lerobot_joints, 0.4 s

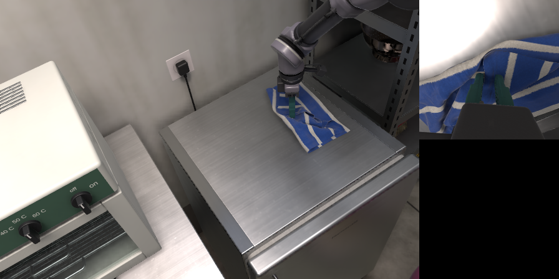R joints 60 58 0 82 -13 46 -53, 551 -675 15, -1 0 -100, -32 -95 0, 17. Camera 821 65 843, 0 -66 -76, -96 20 -18
{"j1.pos": 60.4, "j2.pos": 58.4, "j3.pos": 0.4, "j4.pos": 82.4, "j5.pos": -12.8, "j6.pos": 45.8, "j7.pos": -52.8, "grip.pos": 21}

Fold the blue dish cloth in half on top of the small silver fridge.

{"j1.pos": 60.6, "j2.pos": 58.5, "j3.pos": 0.4, "j4.pos": 82.3, "j5.pos": -12.7, "j6.pos": 45.4, "j7.pos": -52.8, "grip.pos": 11}
